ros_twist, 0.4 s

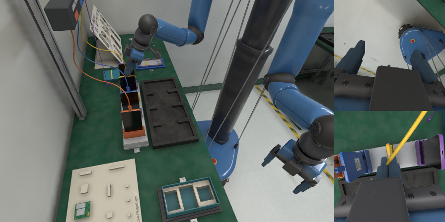R 497 -222 230, 42 -19 -89, -42 -91 0, 5. L 345 461 182, 0 0 -100, 0 -100 0, 94. Base. Camera 778 426 713, -42 -53 -73, -80 60 3

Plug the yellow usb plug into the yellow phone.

right_twist: {linear: {x: 0.001, y: -0.001, z: -0.026}, angular: {x: 0.02, y: 0.04, z: 0.00}}
right_gripper: {position: 0.000}
left_twist: {linear: {x: 0.000, y: 0.000, z: 0.000}, angular: {x: 0.00, y: 0.00, z: 0.00}}
left_gripper: {position: 0.094}
cmd_vel: {linear: {x: 0.000, y: 0.000}, angular: {z: 0.000}}
